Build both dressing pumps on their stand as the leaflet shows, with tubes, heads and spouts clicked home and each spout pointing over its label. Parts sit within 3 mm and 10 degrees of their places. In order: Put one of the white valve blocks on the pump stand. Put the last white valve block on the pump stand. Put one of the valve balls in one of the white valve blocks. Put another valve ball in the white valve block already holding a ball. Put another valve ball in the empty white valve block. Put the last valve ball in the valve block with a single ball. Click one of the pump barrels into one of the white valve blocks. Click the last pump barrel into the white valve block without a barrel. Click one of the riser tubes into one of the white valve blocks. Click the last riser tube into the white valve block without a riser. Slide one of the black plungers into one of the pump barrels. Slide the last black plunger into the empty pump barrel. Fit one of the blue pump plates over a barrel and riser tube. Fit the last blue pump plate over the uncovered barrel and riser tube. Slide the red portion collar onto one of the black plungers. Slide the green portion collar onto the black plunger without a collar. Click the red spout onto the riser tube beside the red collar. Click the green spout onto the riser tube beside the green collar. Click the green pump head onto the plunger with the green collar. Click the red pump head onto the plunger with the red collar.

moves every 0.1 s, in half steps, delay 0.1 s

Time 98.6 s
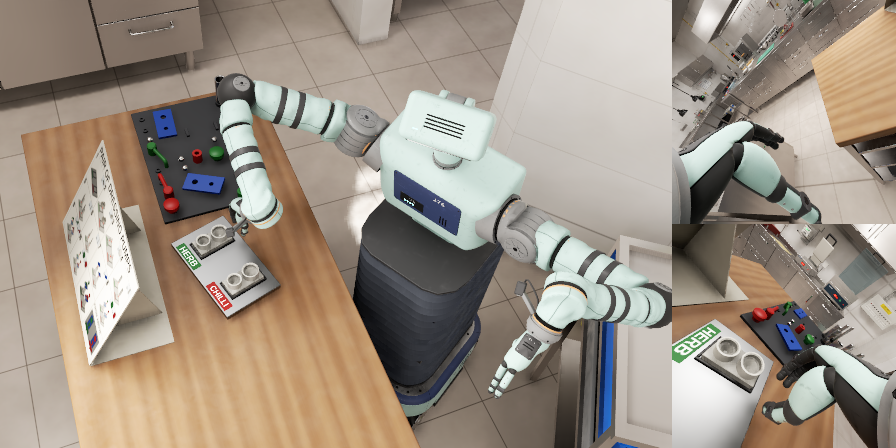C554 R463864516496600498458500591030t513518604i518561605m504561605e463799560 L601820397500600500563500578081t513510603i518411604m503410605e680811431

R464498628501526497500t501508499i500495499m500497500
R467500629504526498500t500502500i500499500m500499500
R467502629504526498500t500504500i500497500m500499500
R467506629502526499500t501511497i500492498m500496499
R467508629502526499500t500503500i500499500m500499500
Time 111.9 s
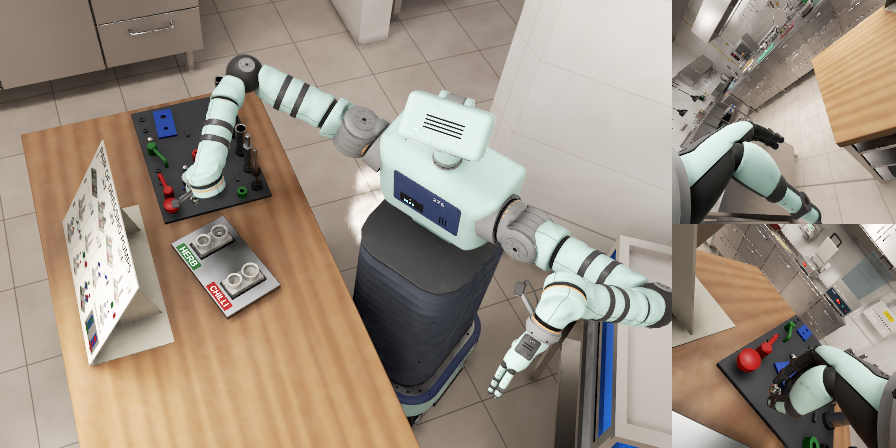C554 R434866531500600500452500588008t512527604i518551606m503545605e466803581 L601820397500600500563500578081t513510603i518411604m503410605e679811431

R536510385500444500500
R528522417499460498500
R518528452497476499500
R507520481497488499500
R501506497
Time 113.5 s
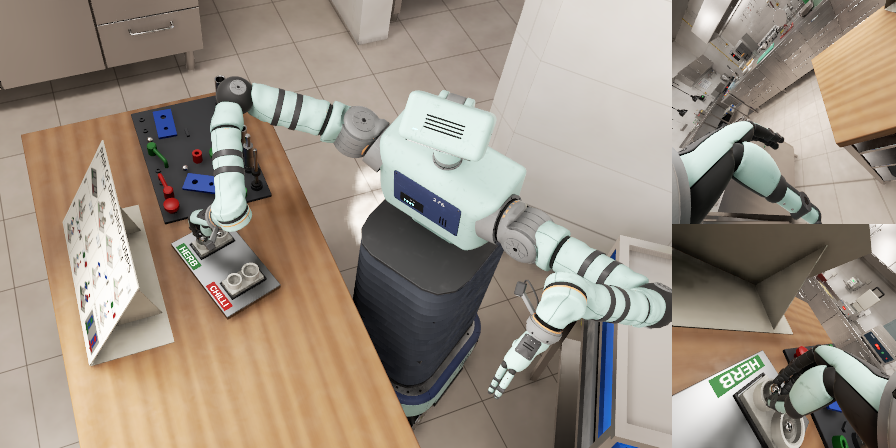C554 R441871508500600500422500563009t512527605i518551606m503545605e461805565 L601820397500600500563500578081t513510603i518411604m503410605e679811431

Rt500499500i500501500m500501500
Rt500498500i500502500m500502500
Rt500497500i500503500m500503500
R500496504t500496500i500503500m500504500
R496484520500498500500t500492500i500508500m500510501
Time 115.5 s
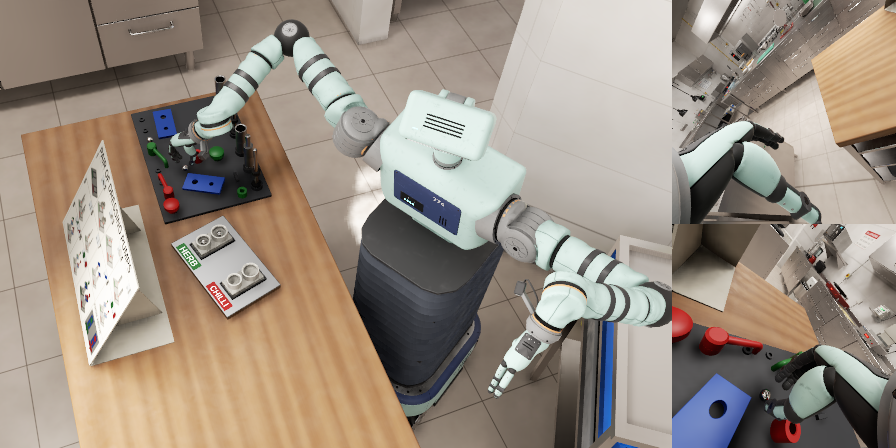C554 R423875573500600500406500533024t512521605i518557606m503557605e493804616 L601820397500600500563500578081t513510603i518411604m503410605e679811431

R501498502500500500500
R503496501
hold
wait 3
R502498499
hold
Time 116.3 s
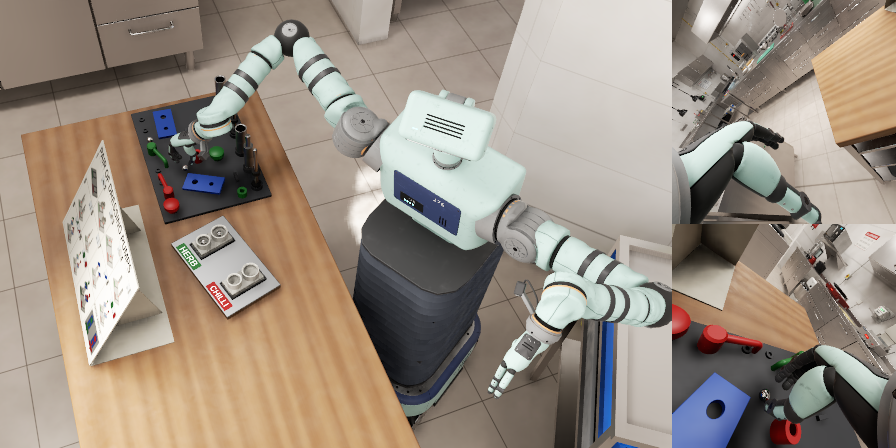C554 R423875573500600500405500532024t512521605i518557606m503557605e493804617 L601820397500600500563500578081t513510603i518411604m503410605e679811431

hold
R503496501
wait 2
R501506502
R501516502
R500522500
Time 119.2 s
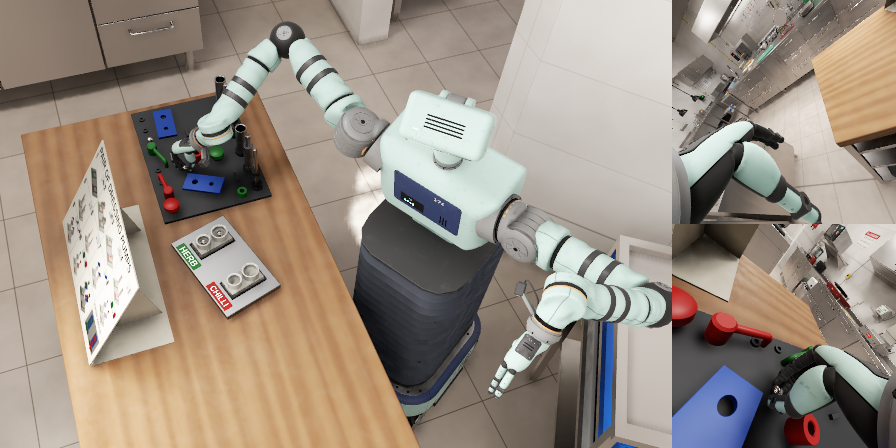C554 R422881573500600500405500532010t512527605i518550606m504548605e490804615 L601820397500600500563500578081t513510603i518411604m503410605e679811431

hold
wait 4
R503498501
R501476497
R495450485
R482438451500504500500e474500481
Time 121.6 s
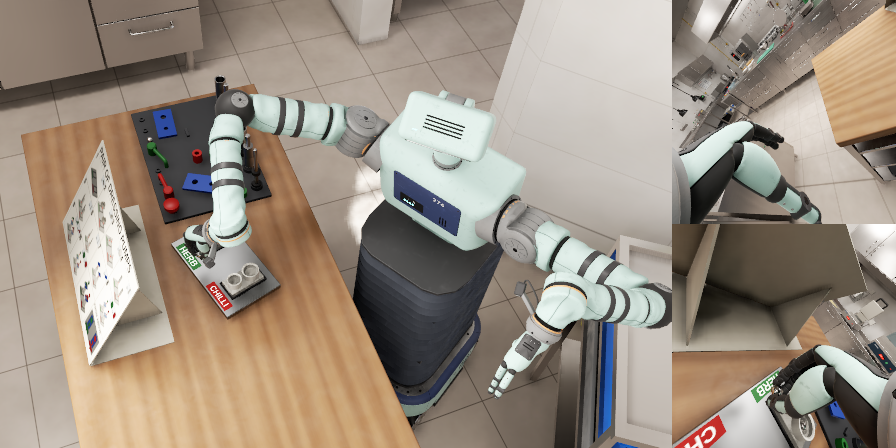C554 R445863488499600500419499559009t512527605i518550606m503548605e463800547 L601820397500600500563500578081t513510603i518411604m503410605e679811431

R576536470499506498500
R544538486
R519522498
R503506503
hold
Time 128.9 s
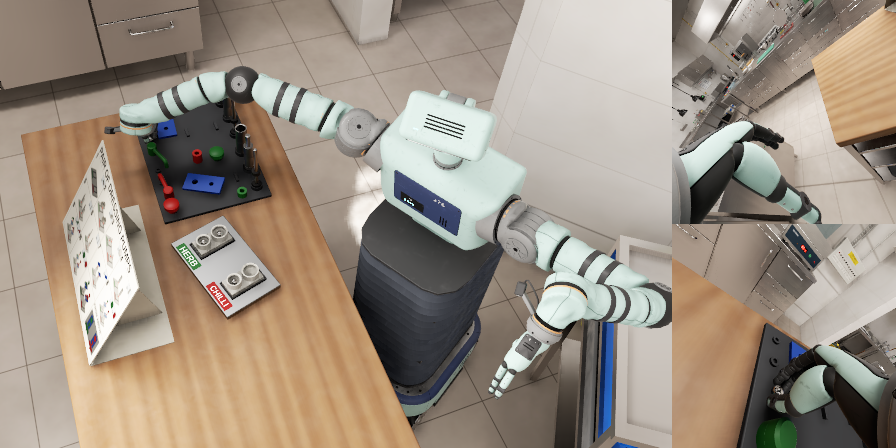C554 R396881598500600500510500600011t513527605i518552606m503550606e464814583 L601820397500600500563500578081t513510603i518411604m503410605e679811431

Rt501508498i499496498
hold
Rt501509498i499494498m500496499
R502502499i500493498
R502498499
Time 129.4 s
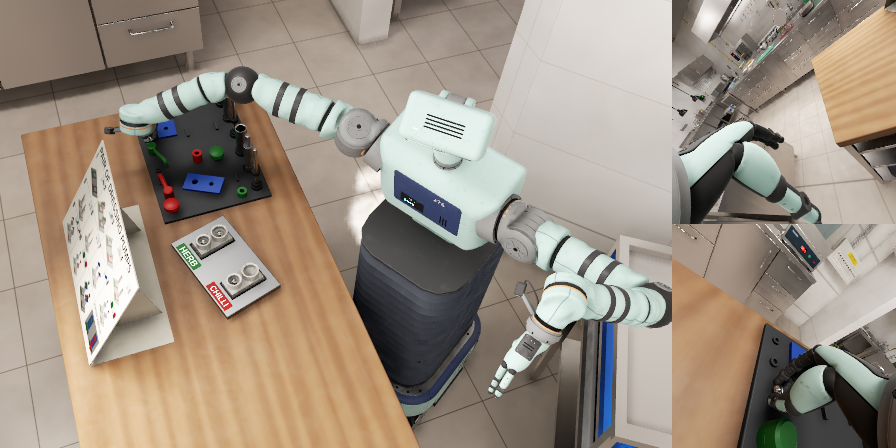C554 R396881598500600500510500600010t513528605i518551606m503550605e464814583 L601820397500600500563500578081t513510603i518411604m503410605e679811431

R502478499
R505452496500502500500
R522432472500514500500
R542428443500526500500
R558442421500538500500
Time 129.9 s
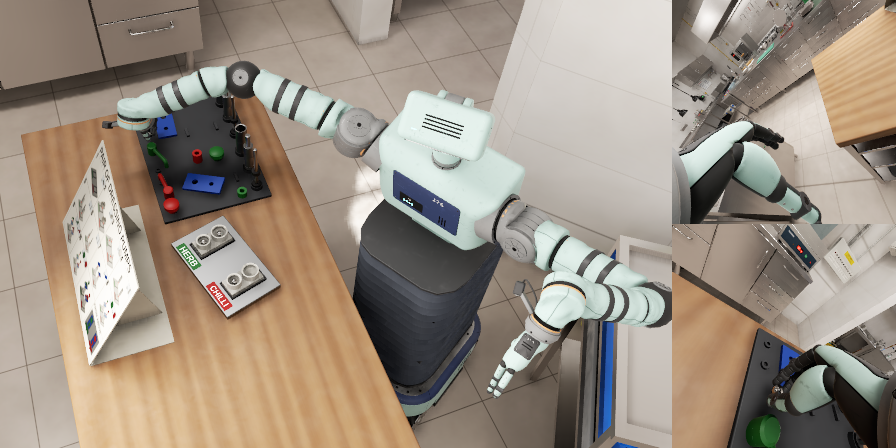C554 R397873595500600500514500599009t513528605i518551606m503548606e466809585 L601820397500600500563500578081t513510603i518411604m503410605e679811431

R568458408500546500500
R571472400499548498500
R572482397499548498500
R574486396499550498500
R574488398499550498500
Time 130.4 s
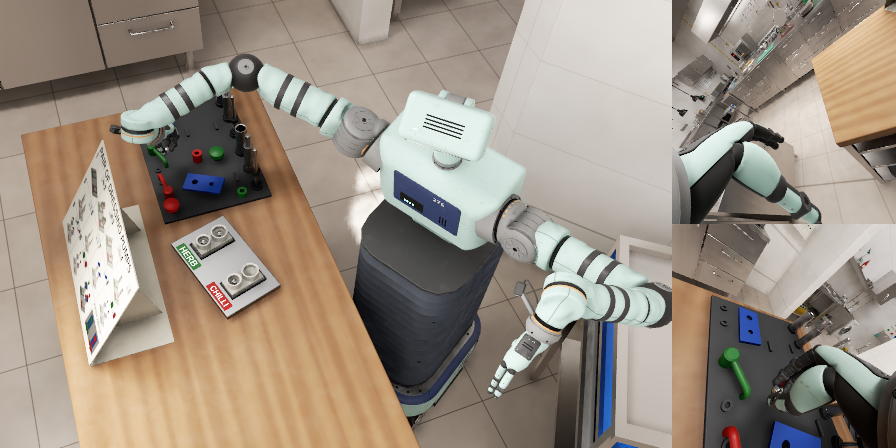C554 R414863570499600500552501586009t513528605i518550606m503548606e466804583 L601820397500600500563500578081t513510603i518411604m503410605e679811431

R574492396499550498500e491496471
R574496396498550496500
R575498395498550496500
R574500398499550498500
R574500398499550498500
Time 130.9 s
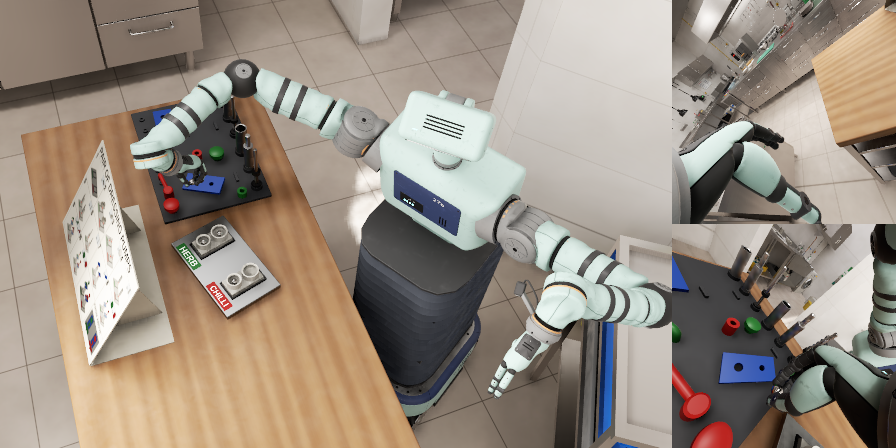C554 R434862542499600500584501554009t513528605i518550606m503548606e464804578 L601820397500600500563500578081t513510603i518411604m503410605e679811431

R574502398497550499500
R574506398497550499500
R574508398497550497500
R574510396497550497500
R572512397499548498500e490518463
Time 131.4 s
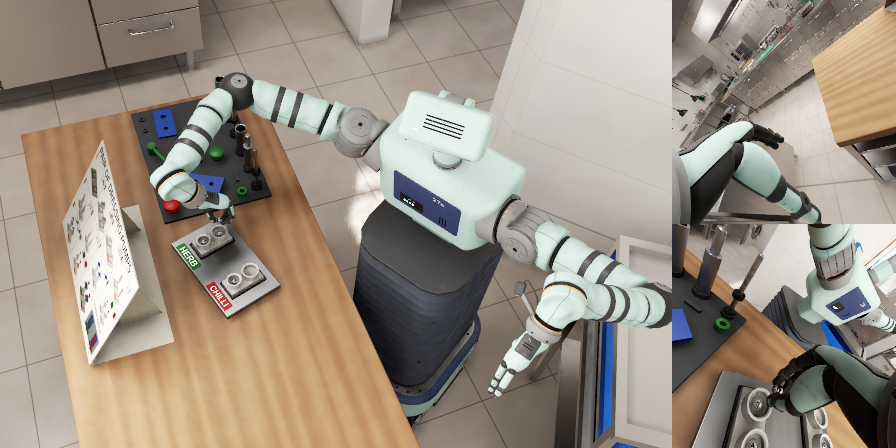C554 R453863514499600501599501511009t513528605i518550606m503548606e461810572 L601820397500600500563500578081t513510603i518411604m503410605e679811431

R570516402499548498500
R567518410497546499500
R550526436497532497500
R530528460497520497500
R514518483
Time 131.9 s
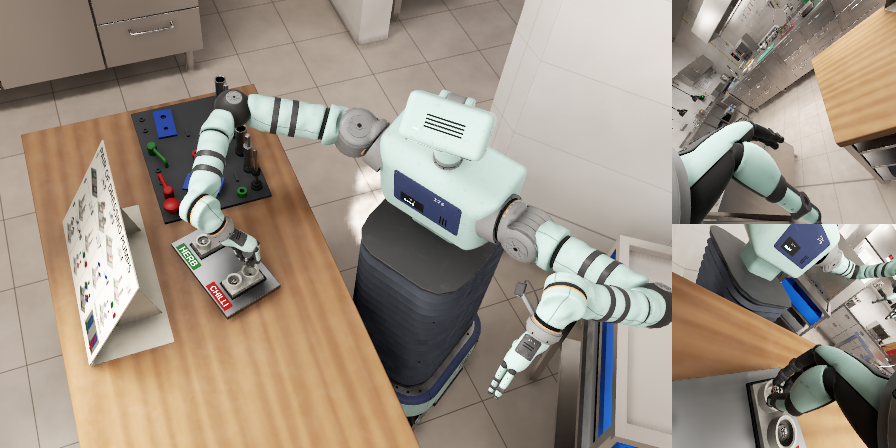C554 R470869489500600501596501472009t513528605i518550606m503548606e459815564 L601820397500600500563500578081t513510603i518411604m503410605e680811431

hold
hold
hold
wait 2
R499498503
hold
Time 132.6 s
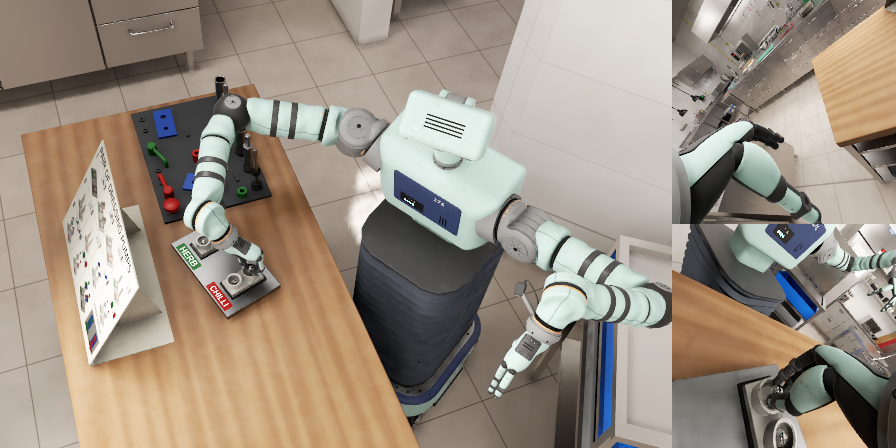C554 R472871487500600500595500468009t513528605i518550606m503548606e459817563 L601820397500600500563500578081t513510603i518411604m503410605e680811431

hold
hold
R501498502t500504499i499497499m500499499
Rt500499500i500499500m500499500
Ri500501500m500501500
R501498502t500499500i500502500m500502500
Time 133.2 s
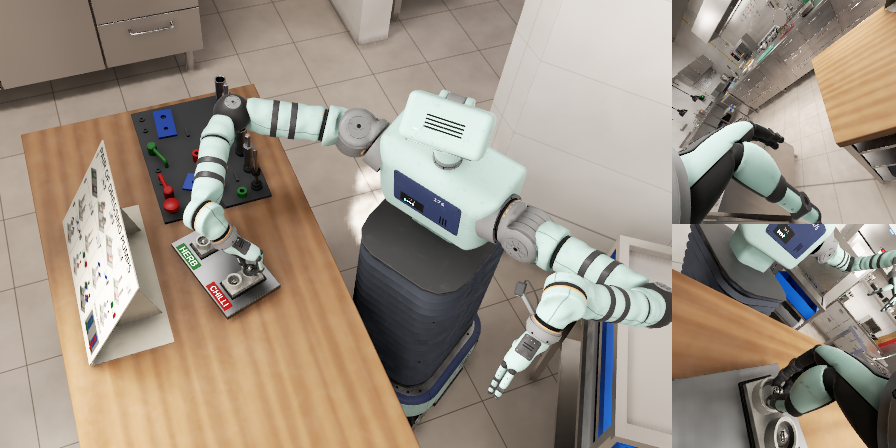C554 R471871487500600500595500468011t513526605i518551606m503549606e459817563 L601820397500600500563500578081t513510603i518411604m503410605e680811431

Rt500498500i500503500m500503500
R502494504t500497500i500503500m500503500
R505470511t500492499i500507499m500508499
R508446523500496500500t500488499i500511499m500513499
R516434550500490500500t500485500i500515500m501517500
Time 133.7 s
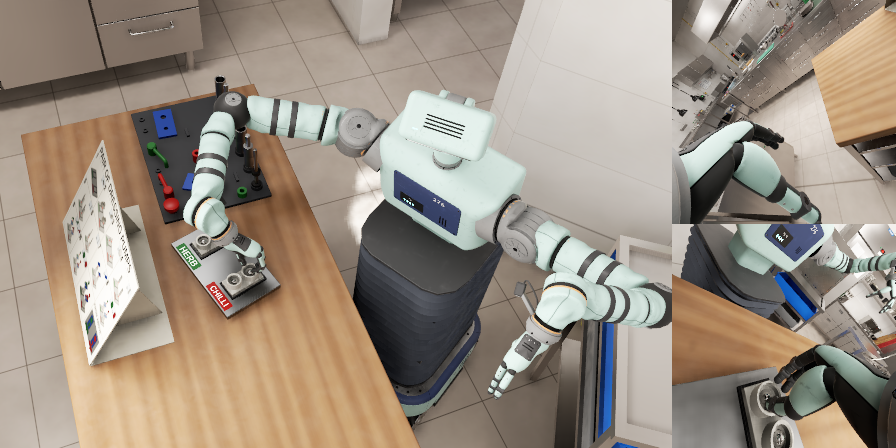C554 R472867488500600500595500468021t513522605i518557606m503555605e459816564 L601820397500600500563500578081t513510603i518411604m503410605e680811431

R526434576500486500500t500483500i500517500m501518500
R527442593499484498500t500486500i499513500m501514500
R524450601501482497500
R519458605501480497500m500504500
R516464607501480497500
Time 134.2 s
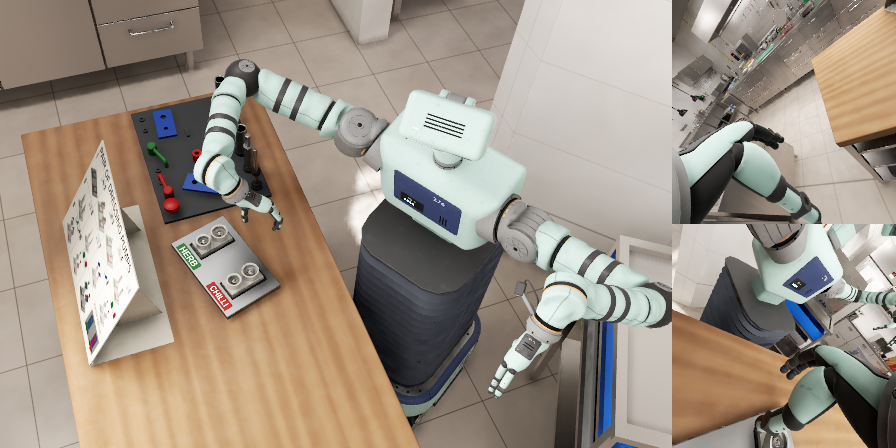C554 R478852511500600499598500482061t512502605i517576605m504576605e465807581 L601820397500600500563500578081t513510603i518411604m503410605e680811431

R510468610501478497500
R505470612503478497500
R499474613503478497500
R492480613501478497500e560482559
R485484612501478497500
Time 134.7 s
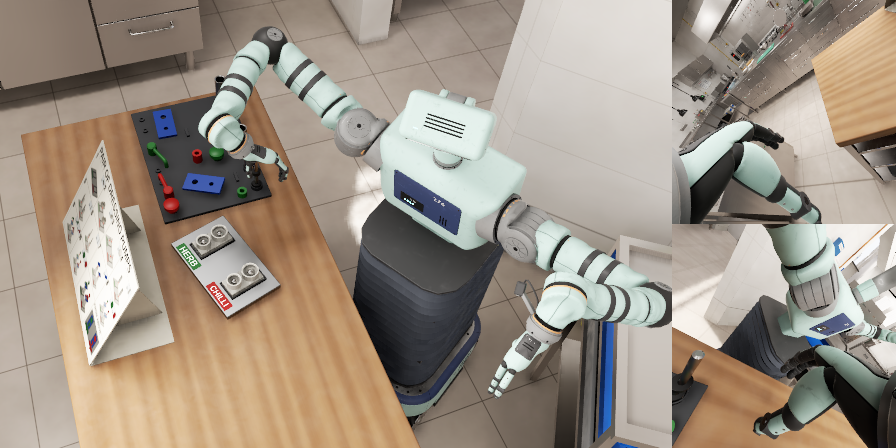C554 R479845540502600499600498501063t512501605i517576605m504577605e480798602 L601820397500600500563500578081t513510603i518411604m503410605e680811431

R478486611503478497500
R470490608504478498500
R464496609502478499500
R459502607502478499500
R454510602504478498500
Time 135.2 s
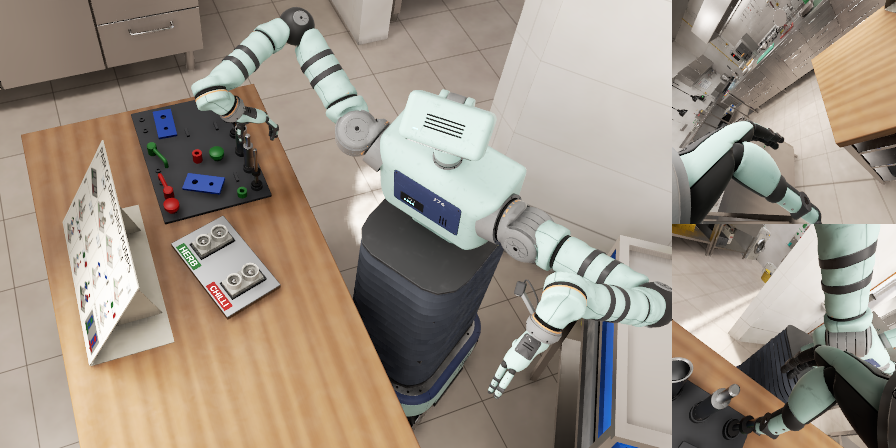C554 R471843570504600499598496521063t512501605i517576605m504577605e496791612 L601820397500600500563500578081t513510603i518411604m503410605e679811431

R450524598504480500500e506480489
R452538588503482501500e492496493
R467546559503486501500e485508496
R485546529
R494530511
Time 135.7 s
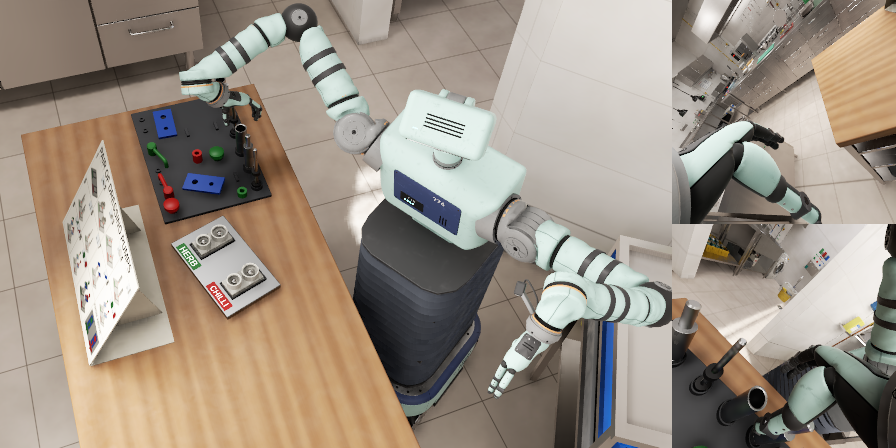C554 R461851590505600501594495535063t512501605i517576605m504577605e498787611 L601820397500600500563500578081t513510603i518411604m503410605e679811431

R500510504
hold
hold
hold
hold
R502506499t500504500i500496500m500495500
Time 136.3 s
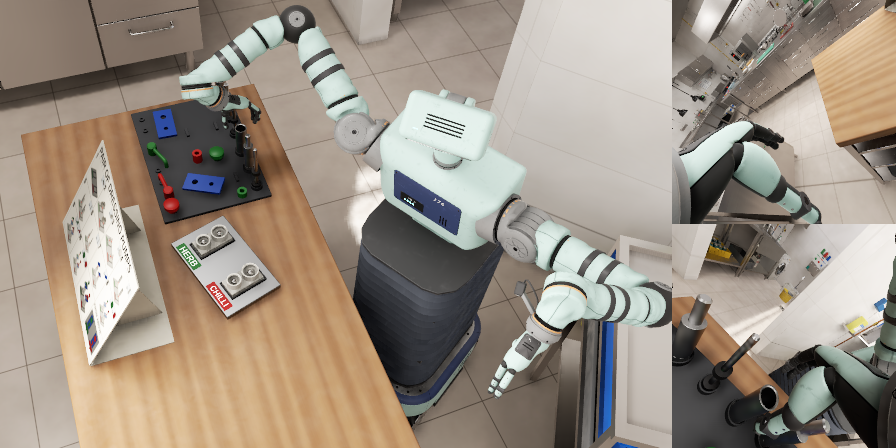C554 R460855591505600502593495536063t512501605i517576605m504577605e496788611 L601820397500600500563500578081t513510603i518411604m503410605e679811431

R502516499
R503530501t500504500i500496500m500495500
R503542503t500504500i500496500m500495500
R503546501t500504500i500495500m500495500
R501546502t500504500m500495500
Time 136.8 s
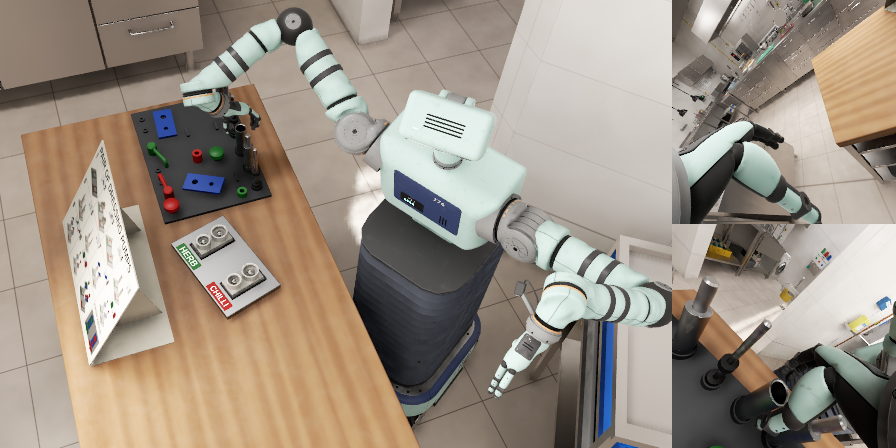C554 R460861591505600502593495536055t513505605i517572605m504572605e494791611 L601820397500600500563500578081t513510603i518411604m503410605e679811431

R501544502t500504500i500495500m500495500
R501542502t500504500i500495500m500495500
R503532501t500504500i501495500m500495500
R503518501t500504500i501495500m500495500
Rt500504500i500495500m500495500
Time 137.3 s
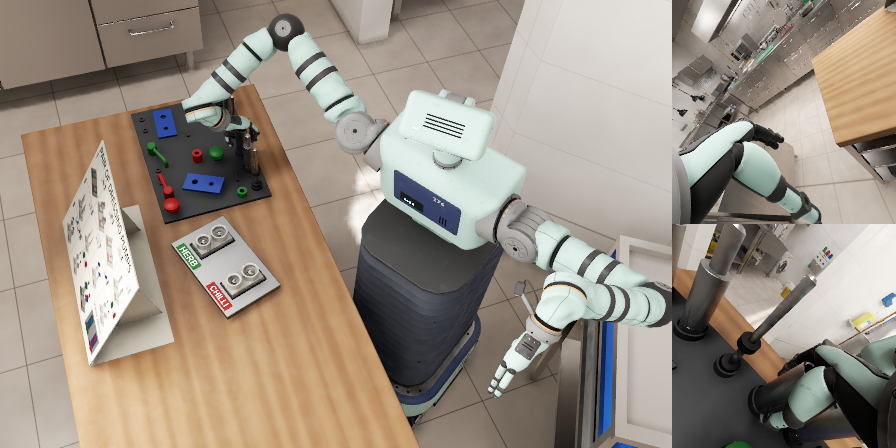C554 R460874591505600502593495536042t513511605i517565605m504564605e490794610 L601820397500600500563500578081t513510603i518411604m503410605e679811431

Rt500504500i500495500m500495500
Rt500505500i500495500m500495500
Rt500505500i500494500m500495500
R500498500t500505500i500494500m500495500
Rt500502500i500499500m500499500
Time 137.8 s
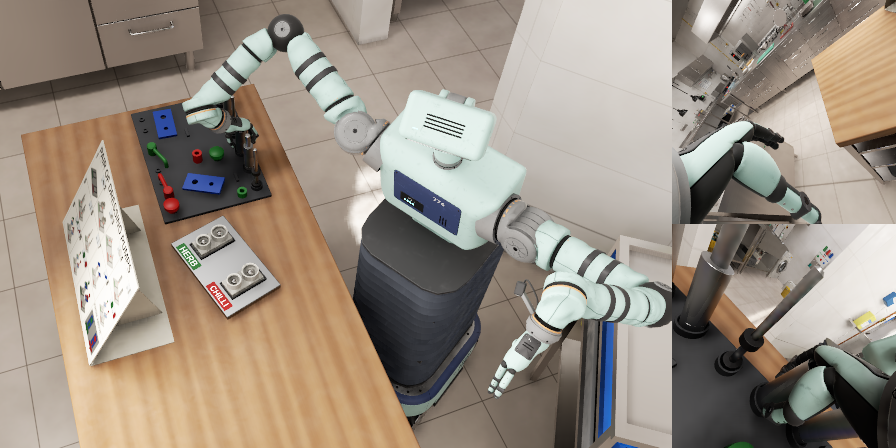C554 R460875591505600502593495536028t513516605i518557606m504557606e490794610 L601820397500600500563500578081t513510603i518411604m503410605e679811431

Rt501511498i500494498m500497499
Rt501520495i499488496m500494497
Rt502525492i499484494m500491496
R501494502
R500472500t502525492i499483494m500490496e508500507
R493448494500502500500
R464440470500514500500
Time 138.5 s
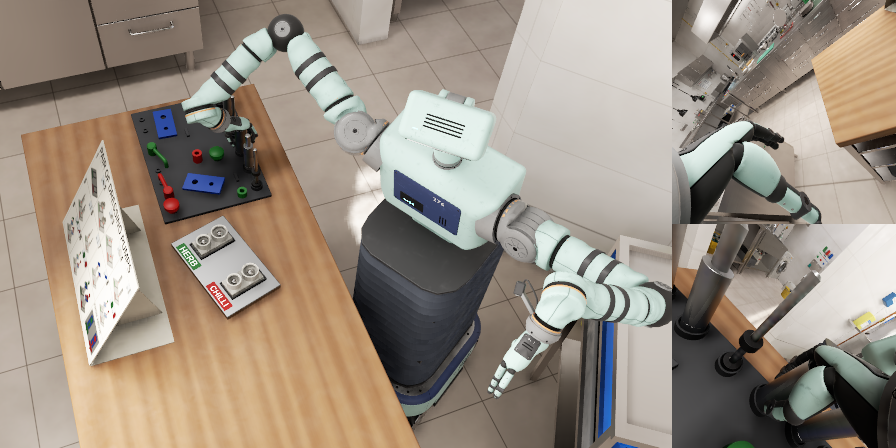C554 R459873591505600502593495536024t513519604i518555605m503556605e490794610 L601820397500600500563500578081t513510603i518411604m503410605e679811431

R435446444500526500500
R420458420500536500500
R419468403498542501500
R431476391498546501500
R449480383498550501500
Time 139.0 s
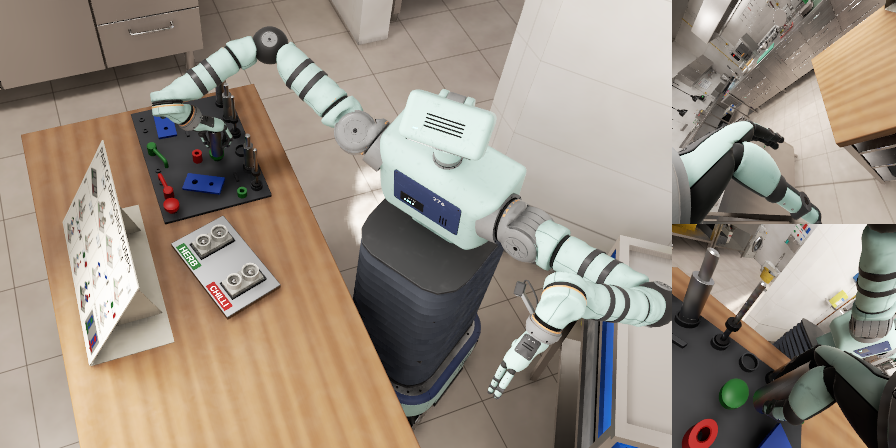C554 R442861574505600501599495511024t513519605i518555605m503556605e478800601 L601820397500600500563500578081t513510603i518411604m503410605e679811431

R474482376498552501500
R496488370501552502500
R520494370501550502500
R541498374498548501500t501525492
R559504383496546502500
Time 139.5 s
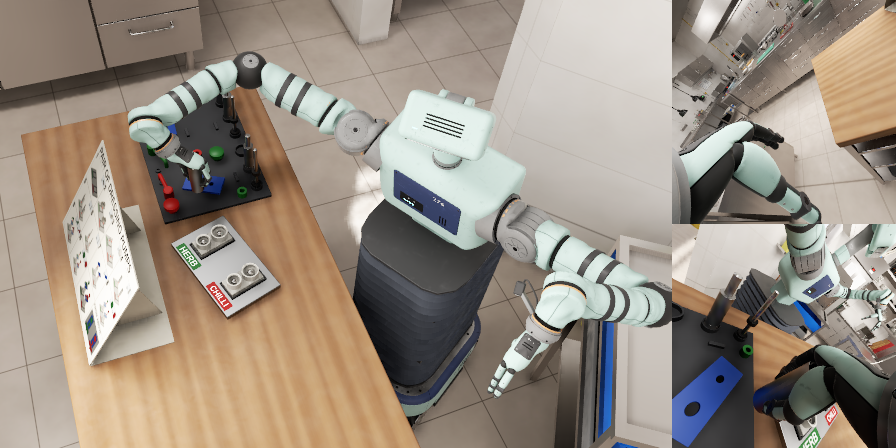C554 R436858544505600500595495469024t513519605i518555605m503556605e468808590 L601820397500600500563500578081t513510603i518411604m503410605e680811431

R567510397496540502500
R556516426497528499500
R537522457497518499500e498500495
R520516480
R506504495
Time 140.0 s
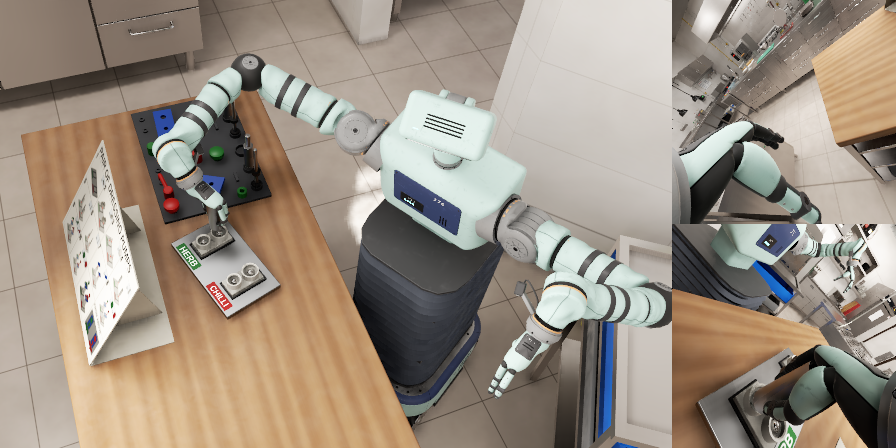C554 R450863516504600498578495438024t512519605i518555605m503556605e468808589 L601820397500600500563500578081t513510603i518411604m503410605e679811431

R503500501
hold
hold
hold
hold
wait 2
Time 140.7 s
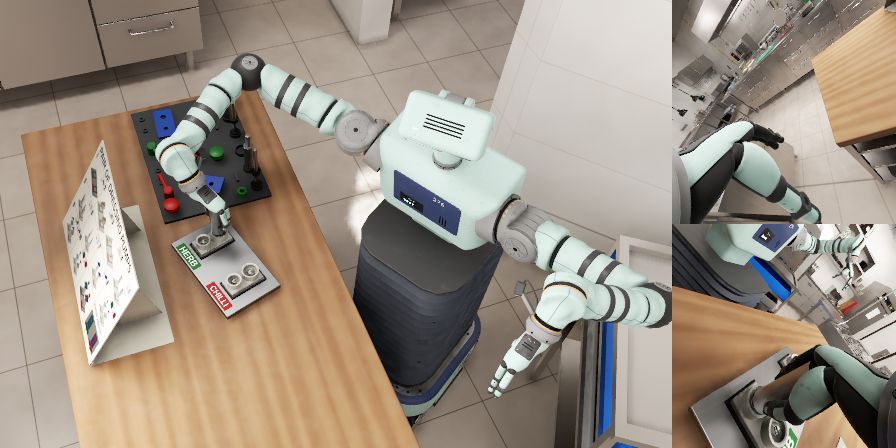C554 R450864515504600497578495437024t512519605i518555605m503556605e468808589 L601820397500600500563500578081t513510603i518411604m503410605e679811431

R503494501
hold
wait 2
R505498502501500502500
R507502501503500503500
R504504500
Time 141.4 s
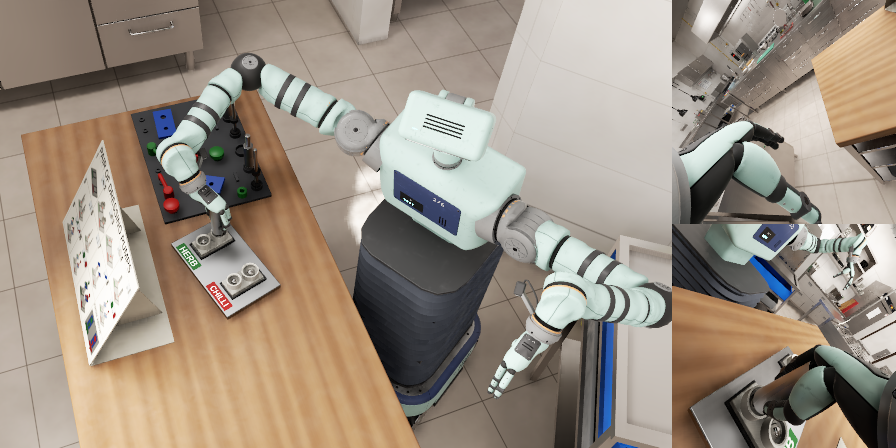C554 R451864515503600497578496437024t512519605i518555605m503556605e468808589 L601820397500600500563500578081t513510603i518411604m503410605e679811431

R504506500501500502500
R503508501
R501508502
hold
R503498501
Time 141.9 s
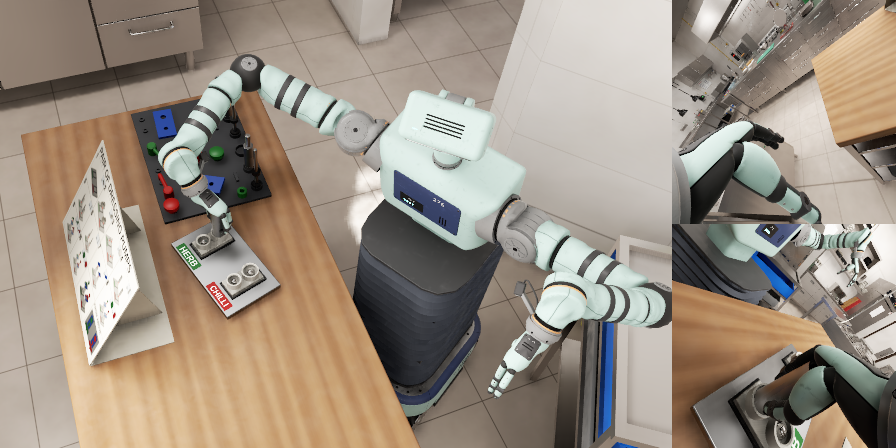C554 R451867515502600498578497437024t512519605i518555605m503556605e468809589 L601820397500600500563500578081t513510603i518411604m503410605e679811431

hold
hold
R502504504
R502512504
R503516501
R501522502
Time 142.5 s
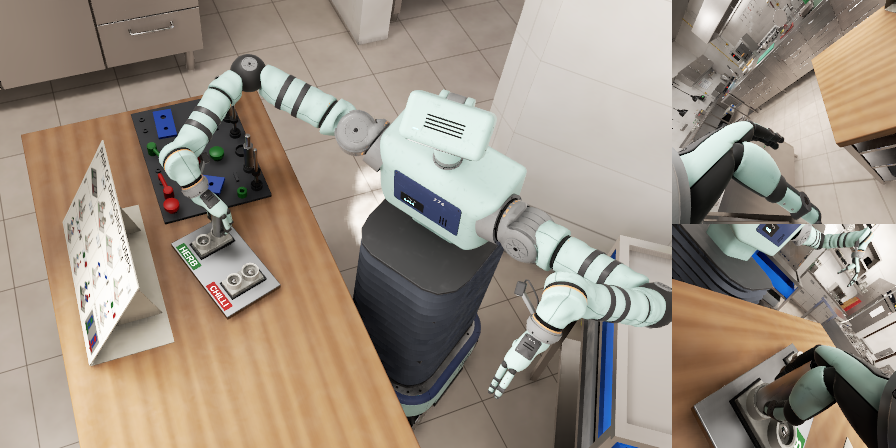C554 R451868515502600498578497437024t512519605i518555605m503555605e467809589 L601820397500600500563500578081t513510603i518411604m503410605e679811431

R499524503
R496524502
R496524502
hold
hold
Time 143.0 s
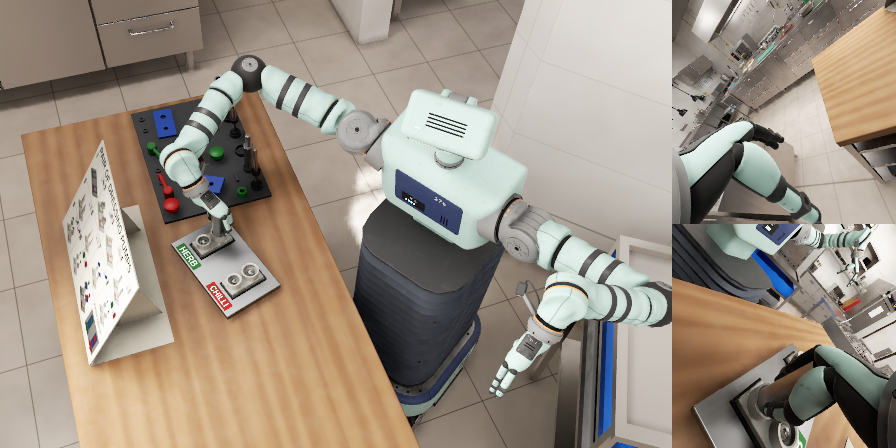C554 R452869515502600498578497437024t512518605i518553605m503555604e467810588 L602820397500600500563500578081t513510603i518411604m503410605e679811431

R499512503
R499502503
R499496503
R499492503
R501490502
hold
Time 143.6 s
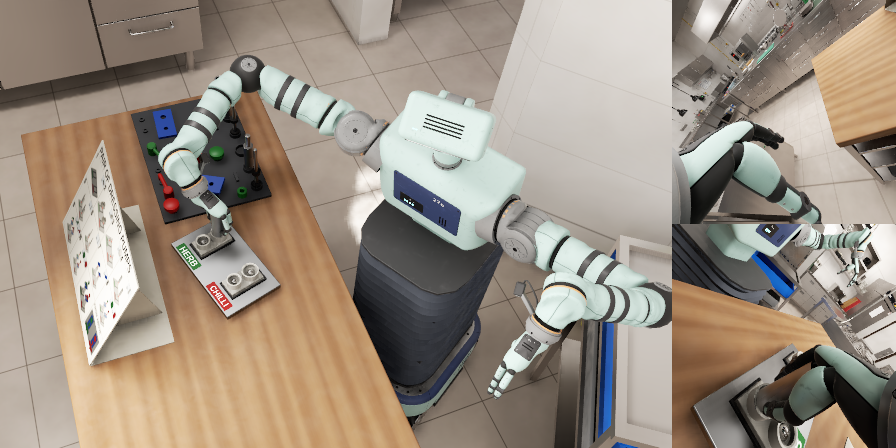C554 R451868515503600498578497437024t512518605i518554605m503555605e467809589 L601820397500600500563500578081t513510603i518411604m503410605e679811431

hold
hold
hold
R501500502t502520495i500488496m501493498
R501502502t501507499i500496499m500498499
Rt500499500i500501500m500501500
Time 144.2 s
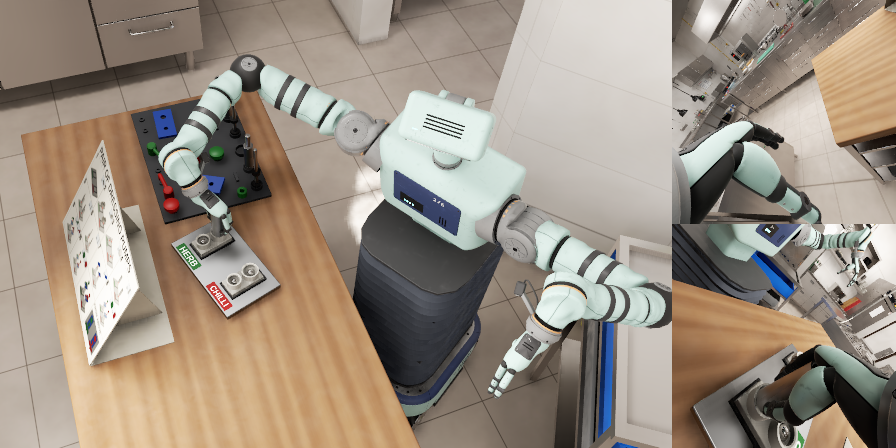C554 R451868515502600498578497437024t512518605i518554605m503555605e467809589 L601820397500600500563500578081t513510603i518411604m503410605e679811431

Rt500499500i499501500m500501500
Rt500498500i500502500m500502500
R501494502t500498500i500502500m500502500
R501472502t500495500i500506500m500506500
R501446502t500492499i500512500m500511500
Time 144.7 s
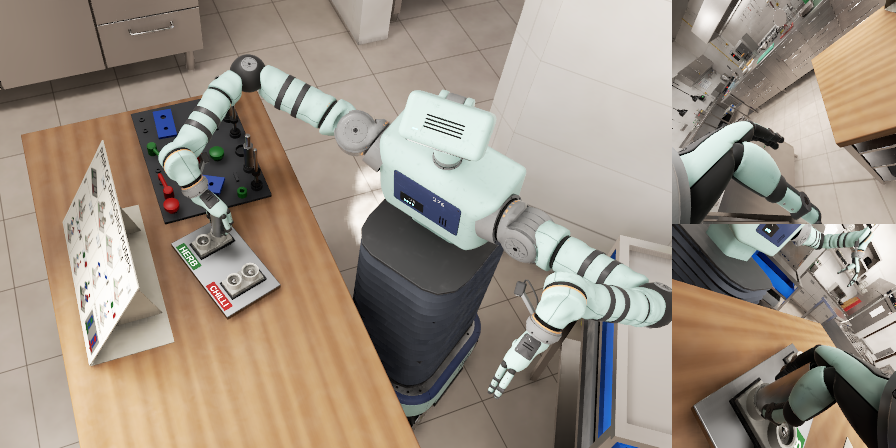C554 R451868515502600498578497437030t512515605i518557605m503558605e467809589 L601820397500600500563500578081t513510603i518411604m503410605e679811431

R502418505500498500500t500488499i500516500m500515500
R503404516500496500500t500489500i500515500m500514500
R499418551500484500500t500493500
R495442586499472498500m501505500
R493462604499466498500
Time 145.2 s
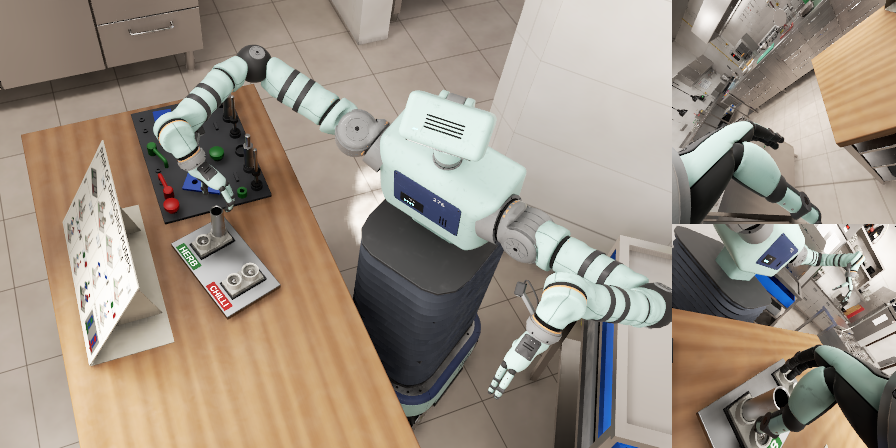C554 R451848520502600498581498442061t512502604i518576605m503575605e471804592 L601820397500600500563500578081t513510603i518411604m503410605e679811431

R493474611502464499500
R492478613502462499500
R492482613501462497500
R494486613502462499500
R494490613502462499500
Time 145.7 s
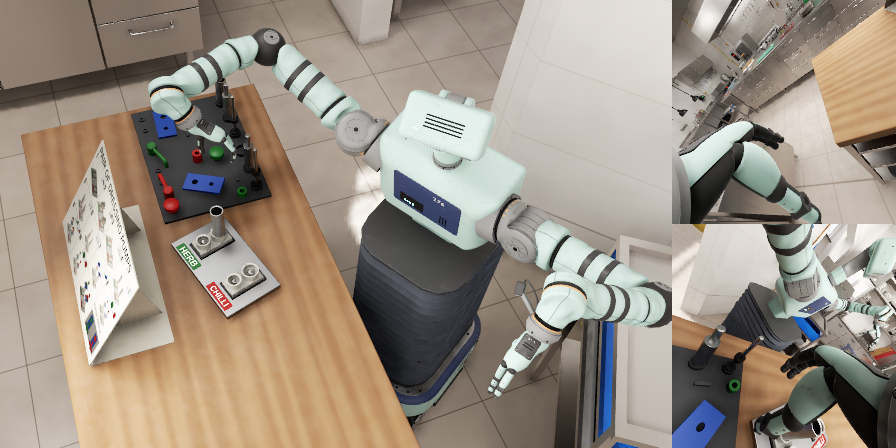C554 R449841550503600498596496472063t512502604i518577605m504577605e479798601 L601820397500600500563500578081t513510603i518411604m503410605e679811431

R493492615502464499500
R493494615502464499500
R495496614502462499500e529444487
R495498614504460498500e527438472
R494498613504460500500e520452471
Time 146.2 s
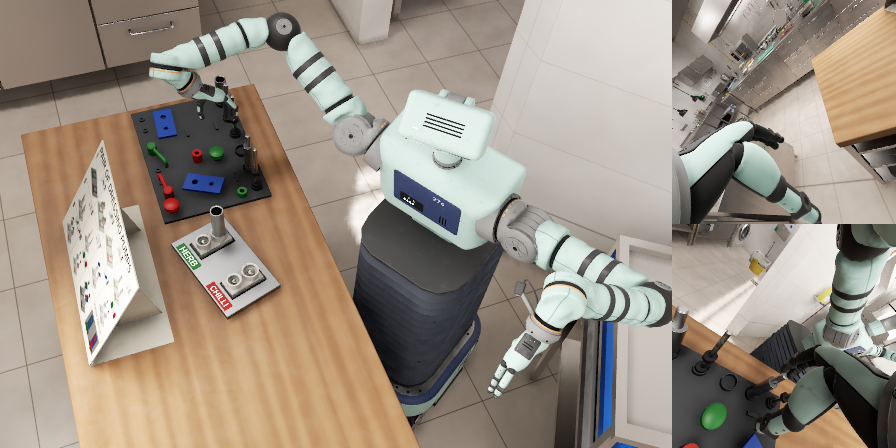C554 R446839584504600499600496509063t512502604i518577605m504577605e488788603 L601820397500600500563500578081t513510603i518411604m503410605e679811431

R492500613503462501500
R493504615502462499500
R494510617502460499500
R494516617503462501500
R493522615503462501500
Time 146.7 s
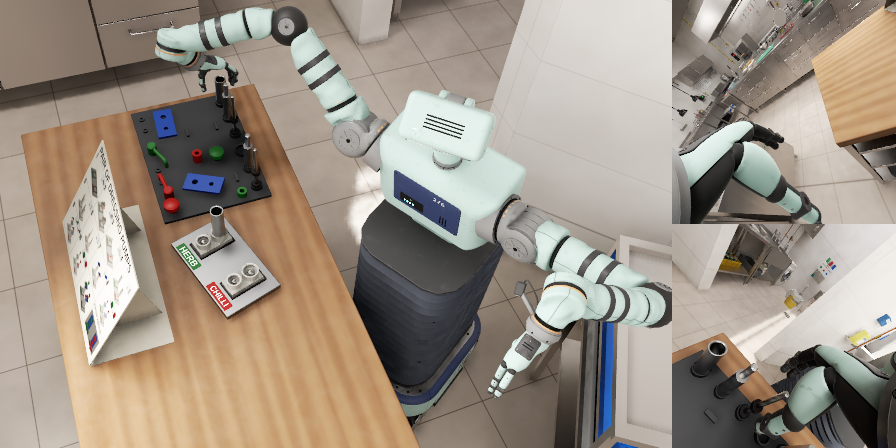C554 R444841614505600501590496543063t512502604i518577605m504577605e492781600 L601820397500600500563500578081t513510603i518411604m503410605e679811431

R494532608502464499500
R496544597502468499500
R497552565503478501500
R500550533503488501500e495522518
R501530513
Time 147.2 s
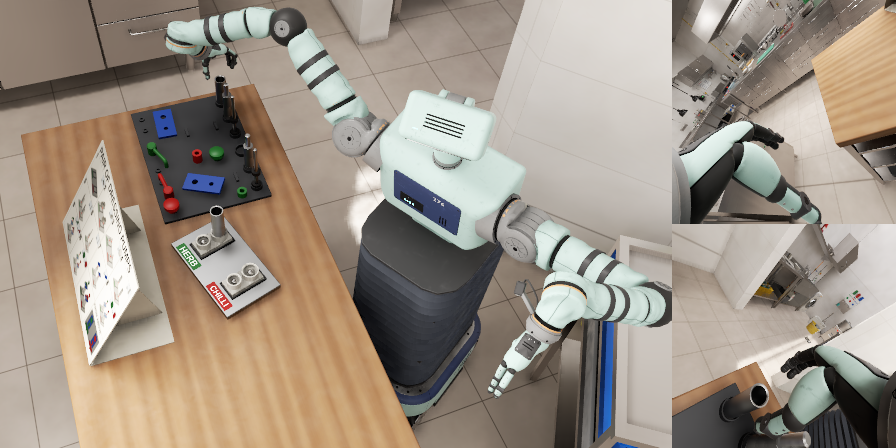C554 R442851636504600502577495564063t512502604i518577605m504577605e491785604 L601820397500600500563500578081t513510603i518411604m503410605e679811431

R502510504
hold
hold
R501506502t500504500i500497500m500497500
R501516502t500506500i500495500m500495500
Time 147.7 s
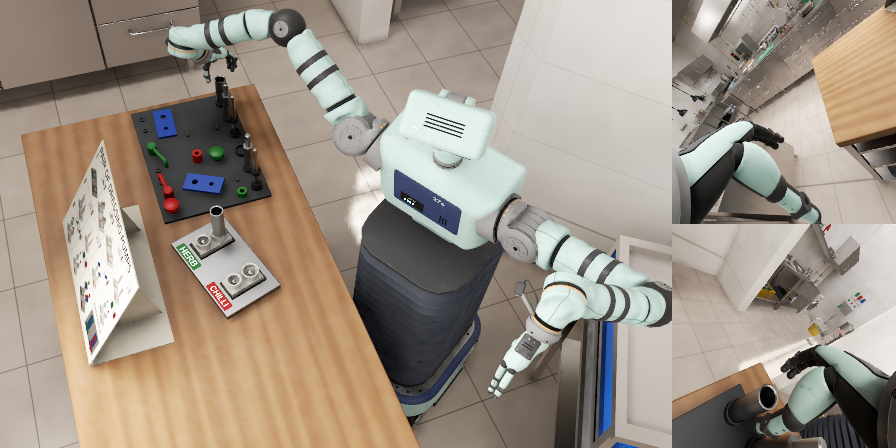C554 R442855638504600503575495565063t512502604i518577605m504577605e491787606 L601820397500600500563500578081t513510603i518411604m503410605e679811431

R501530502i500495500
R501542502t500505500i500495500m500495500
R503548501t500505500i500495500m500495500
R503546501t500505500i500495500m500495500
R503546501t500505500i500495500m500495500
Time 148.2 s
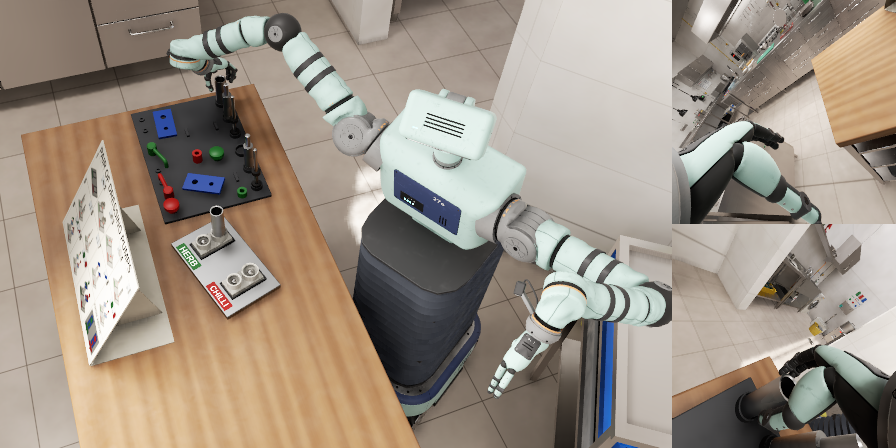C554 R442865638504600503576495565049t512509604i518570605m504570605e488791606 L601820397500600500563500578081t513510603i518411604m503410605e679811431

R501544502t500504500i500495500m500495500
R500532500t500504500i500495500m500495500
R503518501t500504500i500495500m500495500
R503506501t500504500i500495500m500495500
Rt500504500i500495500m500495500
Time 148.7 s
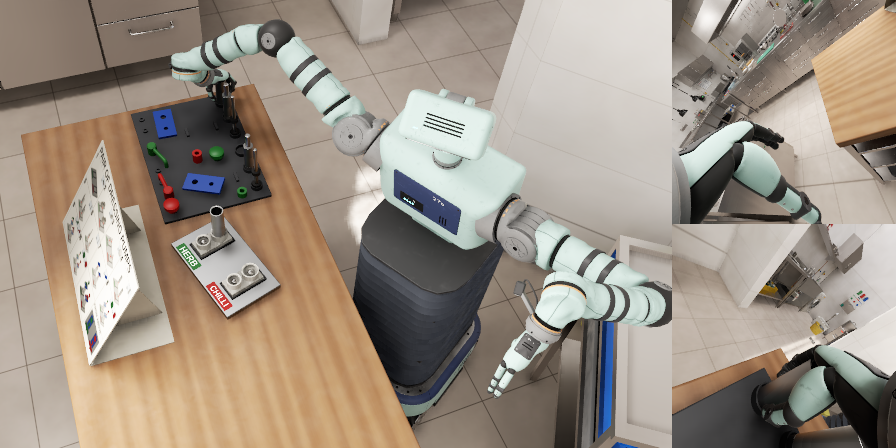C554 R442876638504600503575495565034t513515604i518562605m504562605e484795605 L601820397500600500563500578081t513510603i518411604m503410605e679811431

Rt500504500i500495500m500495500
Rt500504500i500495500m500495500
Rt500499500i500497500m499500500
Rt501509498i500495498m500498499
Rt502518496i499490497m500495498
R503494501t502525492i499485495m500492497
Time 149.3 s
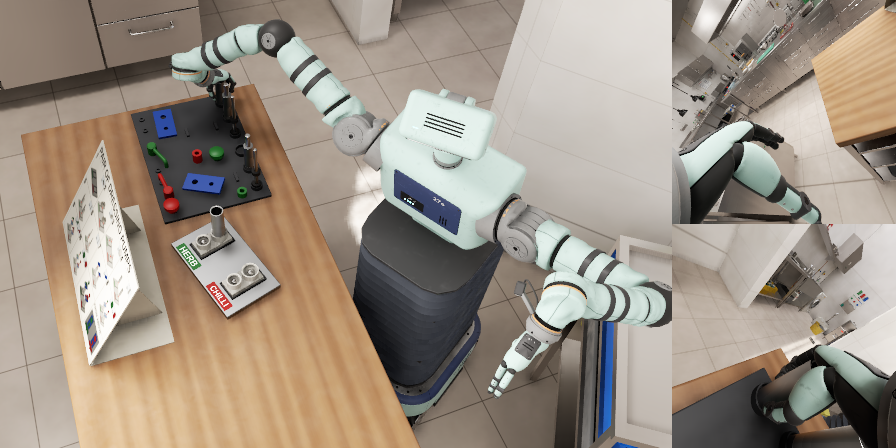C554 R442876638504600503575495565027t513518605i518557605m503558605e484795605 L601820397500600500563500578081t513510603i518411604m503410605e679811431

R503472501
R503444501t502524492i500484495m500491497
R503412501m501490497
R504386498e531462501
R505374491500502500500e531458495
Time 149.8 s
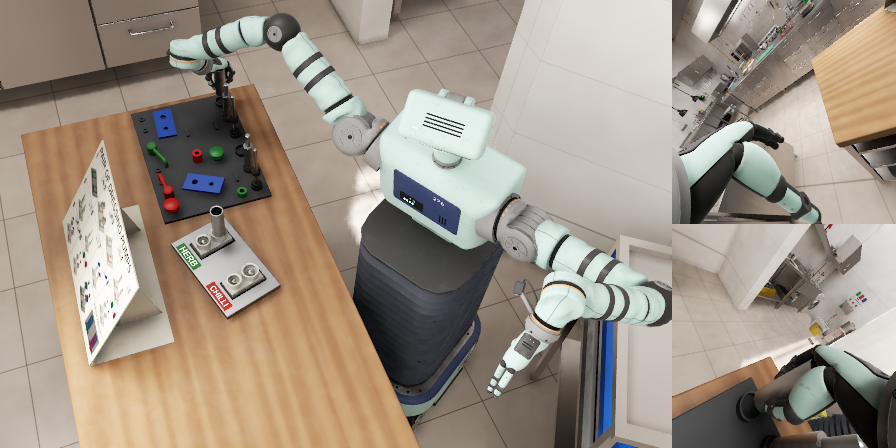C554 R442865638504600503575495565024t513520604i518556605m503558605e488791606 L601820397500600500563500578081t513510603i518411604m503410605e679811431

R507374477500506500500e525456482
R513390446500514500500e519456474
R518412415500522500500
R524436393500530500500
R526458378499534498500
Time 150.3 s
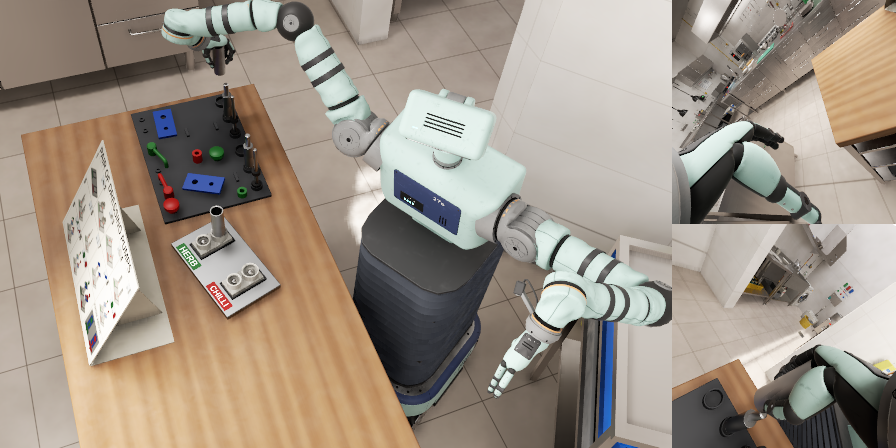C554 R444835627504600504581495558024t513520604i519556605m504557605e495778601 L601820397500600500563500578081t513510603i518411604m503410605e679811431

R526476374497534499500
R528490373497534499500
R528500373497536499500e494508507
R529504375497536499500e485520516
R527510376497536499500e476534520
